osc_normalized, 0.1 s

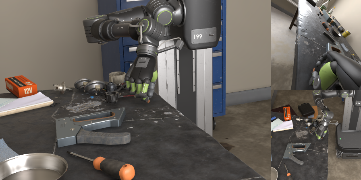R 460 -354 9, -4 3 -100, 77 -64 -5, 11, tips 19 32 97, 21 69 97, 6 50 71, -12 46 64, -26 44 59. Camera 1653 -757 429, -91 28 -30, 31 95 -5

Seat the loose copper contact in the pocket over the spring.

[0.004, 0.001, -0.023, 0.000, 0.000, 0.000, 0.74, 0.000, 0.000, 0.000, 0.000, 0.000, 0.000, 0.000, 0.000, 0.000, 0.000, 0.000, 0.000, 0.000, 0.000, 0.000]
